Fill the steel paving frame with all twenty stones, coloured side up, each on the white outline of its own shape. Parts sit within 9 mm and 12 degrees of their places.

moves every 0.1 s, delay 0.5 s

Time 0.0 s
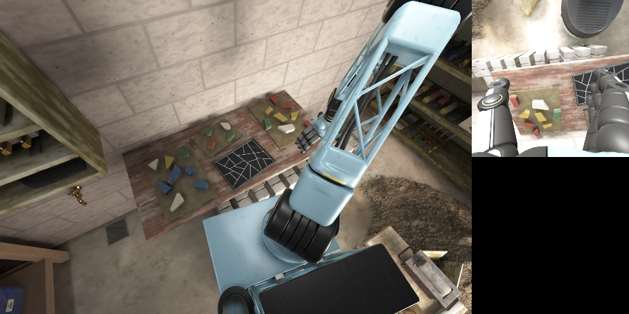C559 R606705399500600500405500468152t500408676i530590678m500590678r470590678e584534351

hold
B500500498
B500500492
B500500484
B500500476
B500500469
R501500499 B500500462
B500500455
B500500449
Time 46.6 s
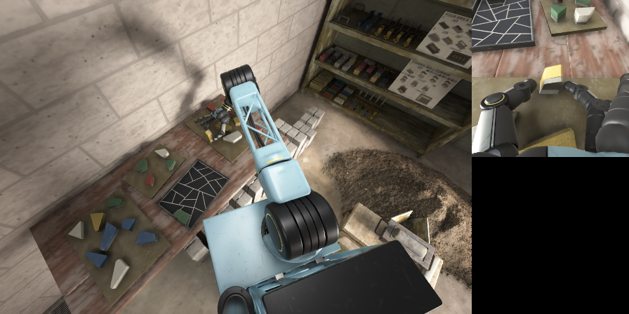C559 R461742439449566445429503570052t500461676i530625657m500536678r470618663e503618396

R495496495522497477500r500505495e457471460
R494498496521498479500r500504496e454484459
R495499496519498481500r500504496e451495458
R495500496517498483500r500503497e450504457
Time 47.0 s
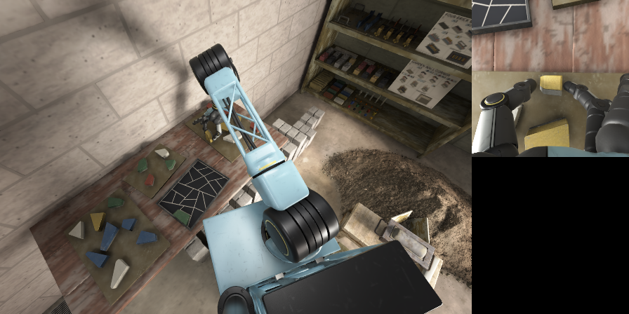C559 R460741438474592469429504570052t500461676i530625657m500536678r470618663e484595384

R495500497516498484500e449513455
R496502496516499484500e448520451
R496502496516499484500r500503497e448528448
R496502496516499484500r500503497e449537445
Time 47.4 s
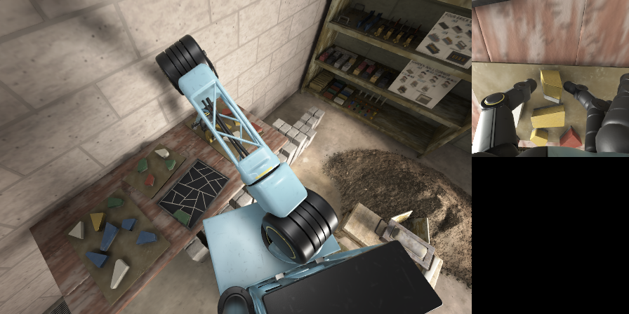C559 R459740437505600500429504570052t500461676i530625657m500536678r470620661e468581369

R497503497516499484500r500503497e451546442
R497504497517498483500r500507494e455554440
R496504496518498482500e462559442
R497505496517499483500r500508493
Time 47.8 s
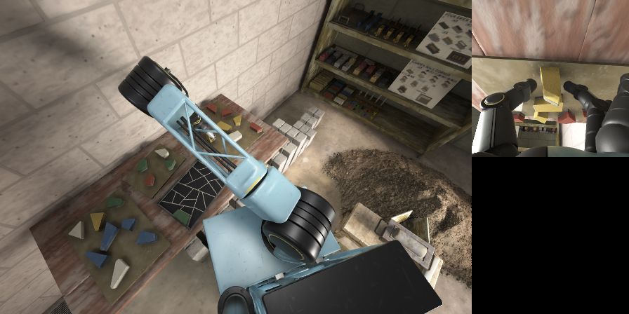C559 R458740436526594522429504570052t500461676i530625657m500536678r470619662e448585351

R497504498516499485500r500503497
R498503499512499489500
R498501499507499494500
R501501500503499497500
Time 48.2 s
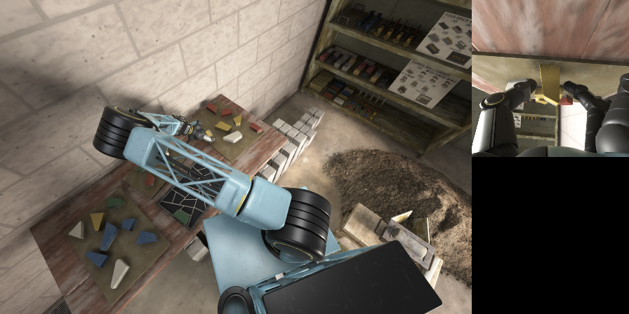C559 R457741435546578543428504570052t500461676i530625657m500536678r470620661e429601329

hold
hold
hold
hold
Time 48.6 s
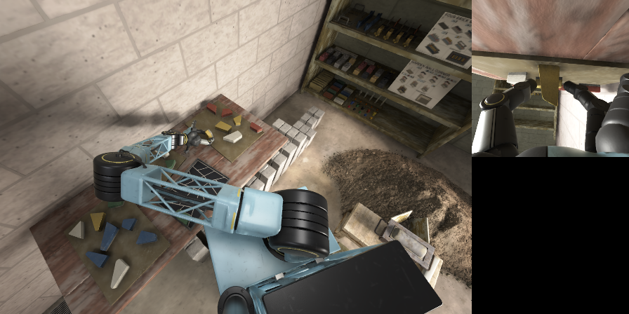C559 R456742435558559556428503570052t500461676i530625657m500536678r470625657e420625309

R499500499m500499500
Rt500504500m500496500
R499500499t500505500m500495500
Rm500495500
